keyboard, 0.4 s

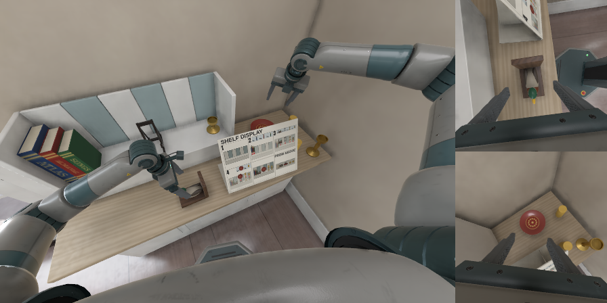R 241 423 636, 1 90 44, 94 14 -30, 84. L -193 615 294, 22 97 10, 41 0 -91, 115. Base. Camera 1523, 0 79 61, 100 0 0

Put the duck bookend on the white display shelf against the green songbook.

R> f1 L> d4 f17 w2
